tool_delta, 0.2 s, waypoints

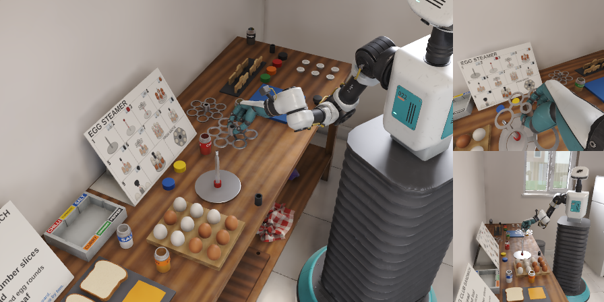R 9 1048 1278, -63 70 -34, -47 1 88, 10, tips 14 30 124, 15 66 125, 7 45 63, -10 42 56, -22 42 51. Base. Camera 1268, -1 67 74, 100 1 0

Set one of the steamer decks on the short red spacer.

R546478546509501491490t502515495i502484495m500500500r500499500l501499501 B500500500
